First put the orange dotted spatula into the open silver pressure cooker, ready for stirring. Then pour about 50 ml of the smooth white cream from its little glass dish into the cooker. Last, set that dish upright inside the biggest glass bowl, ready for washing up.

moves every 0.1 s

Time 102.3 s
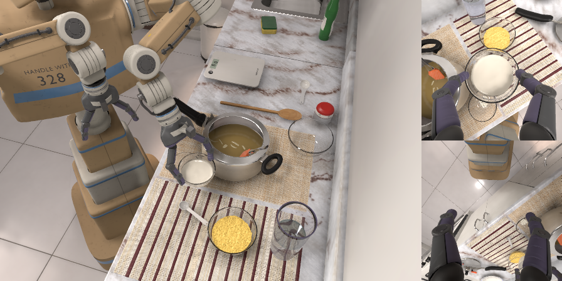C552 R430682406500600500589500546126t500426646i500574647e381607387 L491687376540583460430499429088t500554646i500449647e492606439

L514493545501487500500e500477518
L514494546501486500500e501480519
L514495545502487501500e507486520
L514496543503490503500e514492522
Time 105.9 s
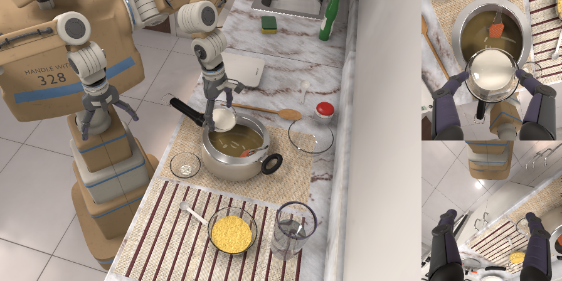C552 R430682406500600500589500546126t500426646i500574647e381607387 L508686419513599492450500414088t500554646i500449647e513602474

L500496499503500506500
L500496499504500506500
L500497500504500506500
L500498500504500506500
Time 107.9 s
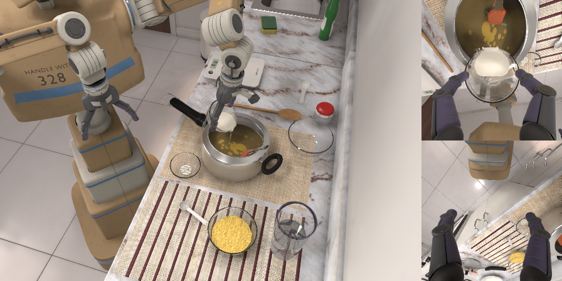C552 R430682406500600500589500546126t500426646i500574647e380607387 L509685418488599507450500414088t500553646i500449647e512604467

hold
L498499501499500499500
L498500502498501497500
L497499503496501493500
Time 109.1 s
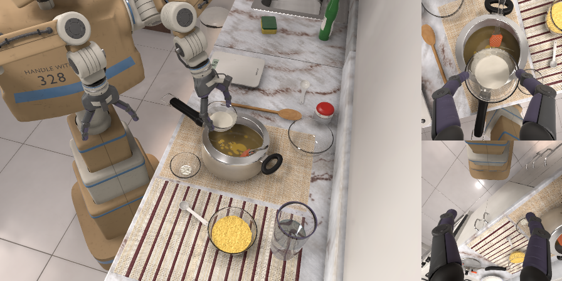C552 R430682406500600500589500546126t500426646i500574647e381607387 L508686419536591479449500414088t500554646i500449647e511598472

L505497502493500487500
L514498502495500490500
L524498502496500493500
L535499502498499496500
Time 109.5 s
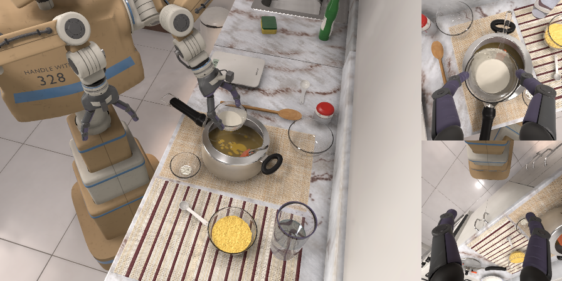C552 R430682406500600500589500546126t500426646i500574647e381607387 L516685419547584472449500414088t500554646i500449647e511599472

L543500502
L547499502e518520529
L546499502e514518526
L545498501499500499500e512518522
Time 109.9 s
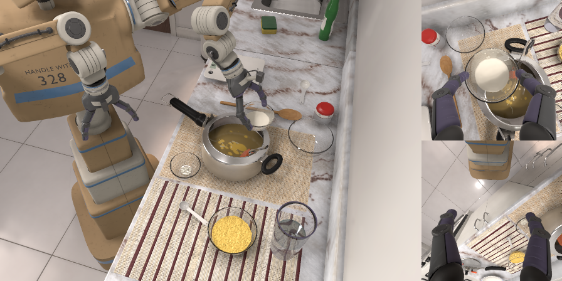C552 R430682406500600500589500546126t500426646i500574647e380607387 L537686419547584473450500414088t500553646i500449647e519607483

L546498501
L546500502e510521514
L545502501e510524509
L542505501e509525504
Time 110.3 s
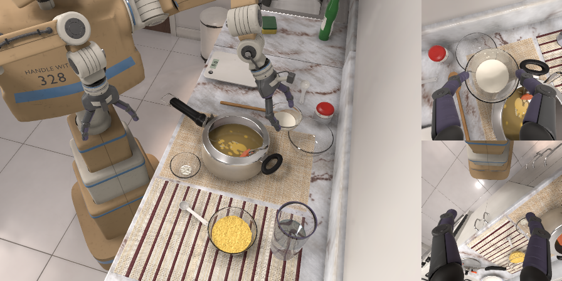C552 R430682406500600500589500546126t500426646i500574647e380607387 L558688419548584473450500413088t500553646i500449647e523616490

L539507501e508524500
L536510501499499499500e506519498
L534512501e505518496
L530511501e503513494
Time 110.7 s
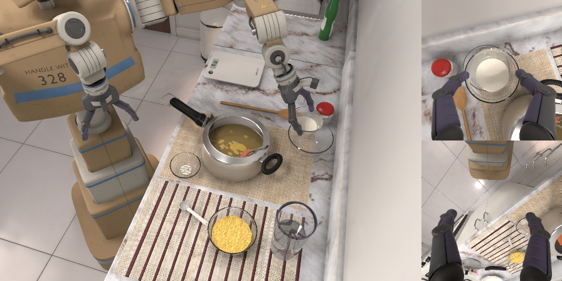C552 R430682406500600500589500546126t500426646i500574647e380607386 L574694420548584473451500413088t500553646i500449647e526625490

L525509501
L517505500
L509502499
L503499499
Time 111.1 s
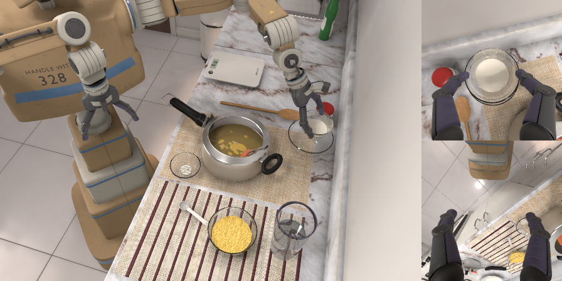C552 R430682406500600500589500546126t500426646i500574647e380607386 L582697419548583473451500413088t500553646i500449647e526627488

hold
hold
hold
hold
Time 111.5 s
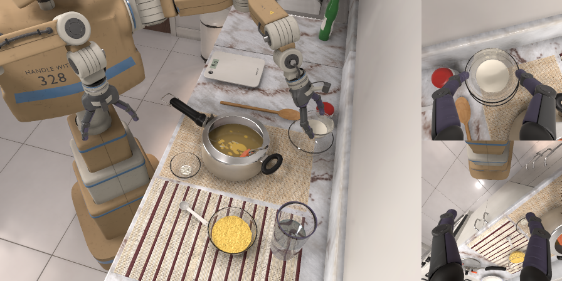C552 R430682406500600500589500546126t500426646i500574647e380607386 L582697419548583473451500413088t500553646i500449647e526627488

L497498501
hold
hold
L498497500
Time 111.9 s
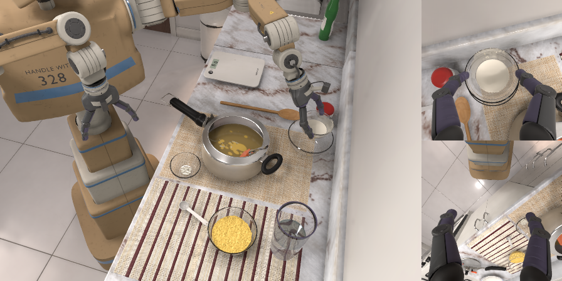C552 R430682406500600500589500546126t500426646i500574647e380607386 L582697420548583472451500413088t500553646i500449647e526627488

hold
hold
L498500501
L498504501
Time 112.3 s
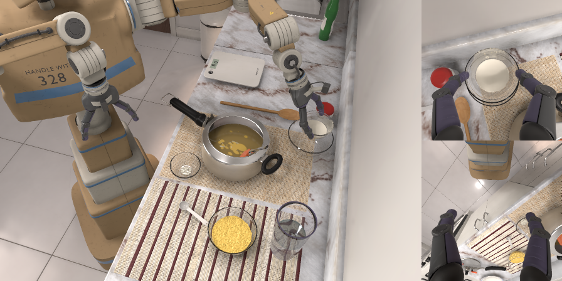C552 R430682406500600500589500546126t500426646i500574647e380607386 L582698419548583473451500413088t500553646i500449647e527627488

L498509501
L498513501
L498516501
L498517501
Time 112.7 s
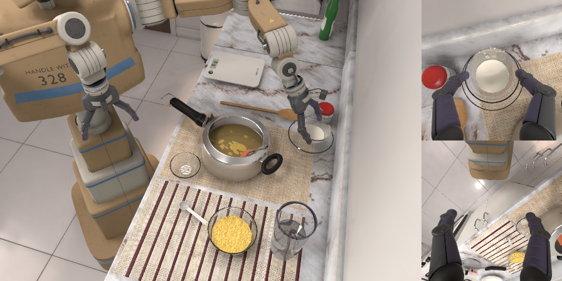C552 R430682406500600500589500546126t500426646i500574647e380607387 L582705419548583473451500413088t500553646i500449647e527630487

L498516501
L498513501
L498510500
L498507501
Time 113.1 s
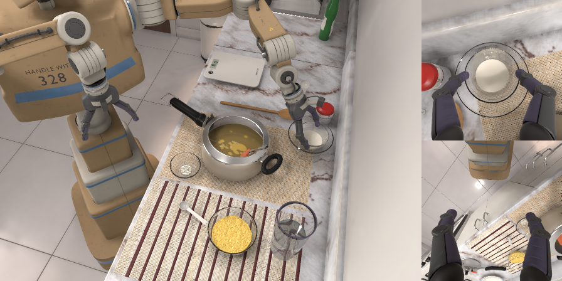C552 R430682406500600500589500546126t500426646i500574647e380607386 L582711419548583472451500413088t500553646i500449647e527633486

L498505501
L498504501
L499502500
L499500501
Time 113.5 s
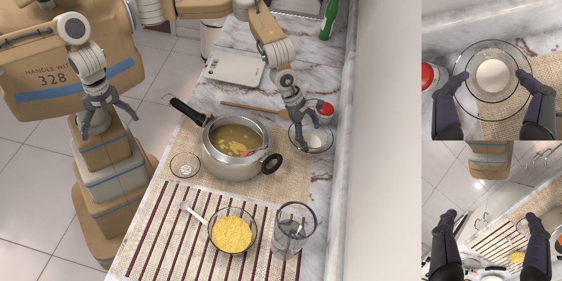C552 R430682406500600500589500546126t500426646i500574647e380607386 L582714419548583472451500413088t500553646i500449647e527634486

L498499501
hold
hold
Lt500481499i500529497
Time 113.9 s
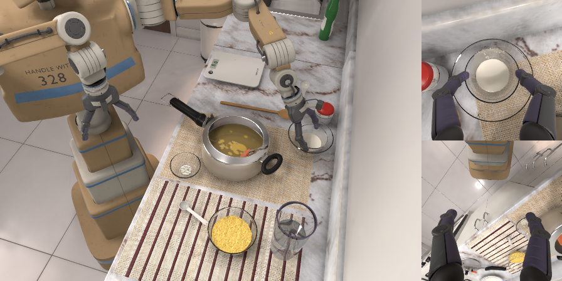C552 R430682406500600500589500546126t500426646i500574647e380607386 L582714419548583472451500413088t500554646i500449647e527634486

Lt500494500i500510500
Lt500501500i500499500
Lt500503500i500497500
Li500497500
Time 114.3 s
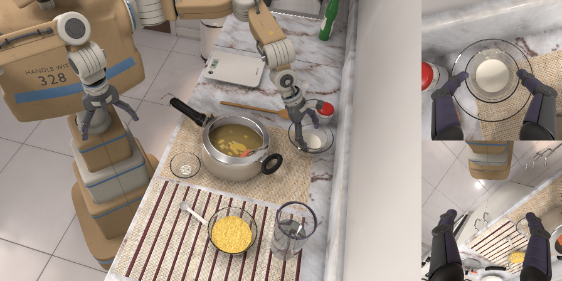C552 R430682406500600500589500546126t500426646i500574647e380607386 L582714419548583472451500413094t500557646i500446647e527634486

L498498501
Lt500501500
hold
Lt500505500i500495500
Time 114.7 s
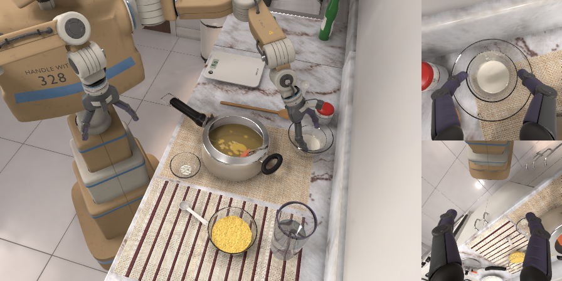C552 R430682406500600500589500546126t500426646i500574647e380607387 L582714419549583472451500413095t500557646i500446647e527634486

Li500494500
Li500493500
Lt500505499i500493499
Lt500506499
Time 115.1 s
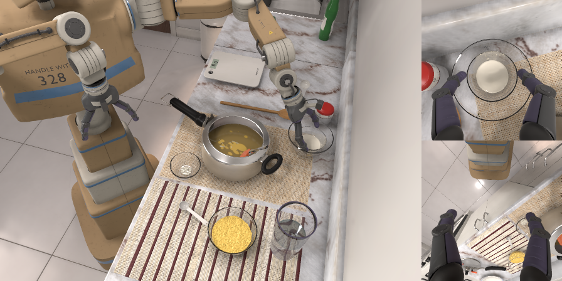C552 R430682406500600500589500546126t500426646i500574647e380607387 L582714419549583473451500413097t500557647i500443647e527634486

Li500493499
Lt500507499
Li500493498
Lt500508499i500493498
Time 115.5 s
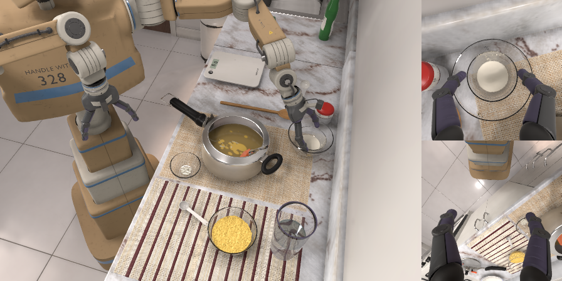C552 R430682406500600500589500546126t500426646i500574647e380607387 L582714420549583473451500413098t500557647i500443648e527634486

L499497501t500508498
L498494501t500508498i500492497
L498489500t500508498i500491497
L497485500t500507498
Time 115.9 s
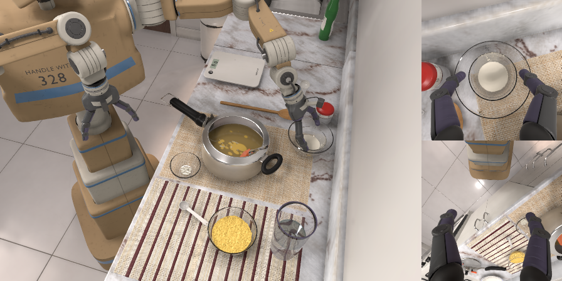C552 R430682406500600500589500546126t500426646i500574647e380607387 L582711420548583473451500413103t500560646i500441646e527633486

L495480502i500491498
L491476505t500510498i500489498
L484472508t500512500i500486500
L478470511t500506502i500491501
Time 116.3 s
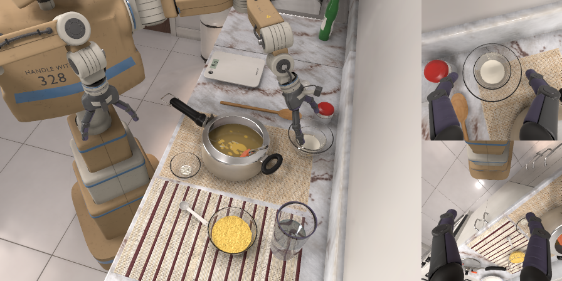C552 R430682405500600500589500546126t500426646i500574647e380607386 L577701422549583472451500413126t500574644i500425645e527630491

L473468514t500503502i500497502
L470466516i500502502
L473470515501500500500
L477475512
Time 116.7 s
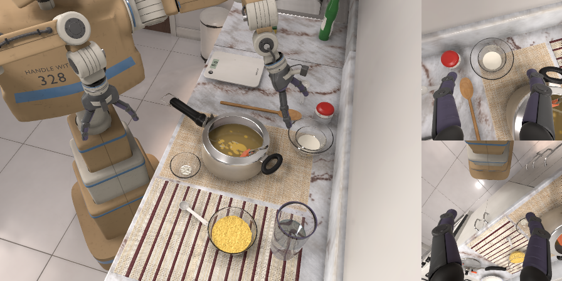C552 R430682406500600500589500546126t500426646i500574647e380607386 L566688429549582472450500413126t500575646i500425647e526627499

L482481509
L489489506
L494493503
hold
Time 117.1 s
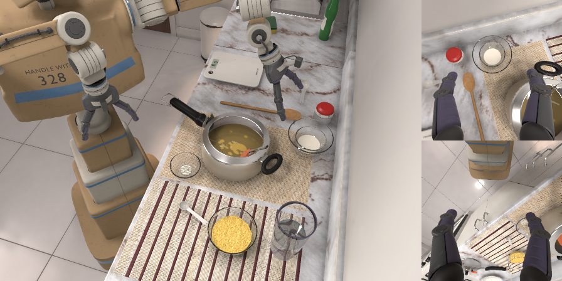C552 R430682406500600500589500546126t500426646i500574647e380607387 L562684431549583472450500413126t500575646i500426647e526626501

hold
hold
hold
hold
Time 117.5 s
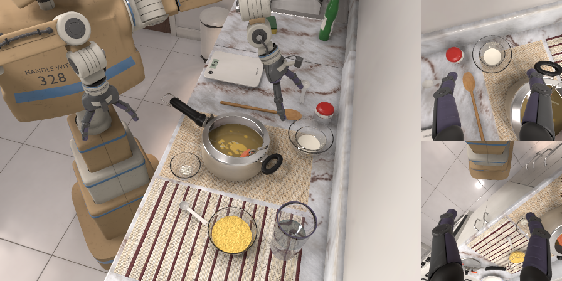C552 R430682406500600500589500546126t500426646i500574647e380607387 L562684431549583473451500413126t500575646i500426647e526626501

hold
hold
hold
hold
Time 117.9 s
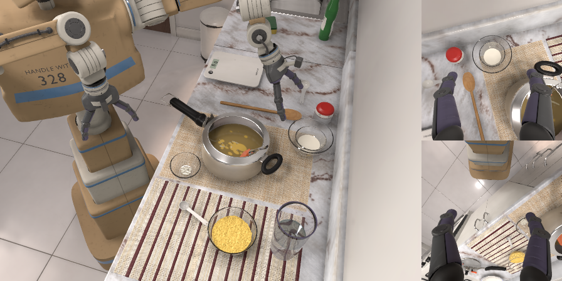C552 R430682406500600500589500546126t500426646i500574647e380607387 L562684431549583473451500413126t500575646i500426647e526626501

hold
hold
hold
hold
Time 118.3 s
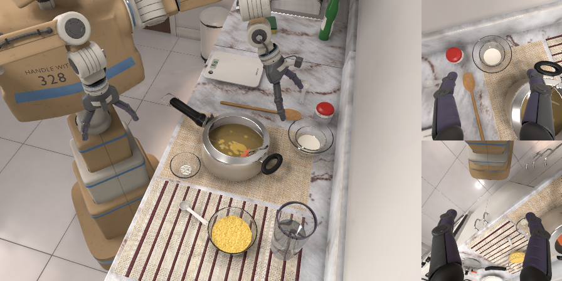C552 R430682406500600500589500546126t500426646i500574647e380607387 L562684431549583473451500413126t500575646i500426647e526626501

hold
hold
hold
hold
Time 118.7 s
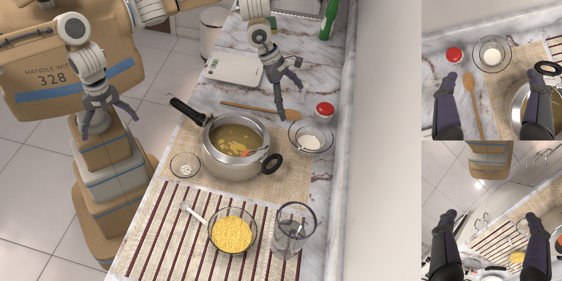C552 R430682406500600500589500546126t500426646i500574647e380607387 L562684431549583473451500413126t500575646i500426647e526626501

done
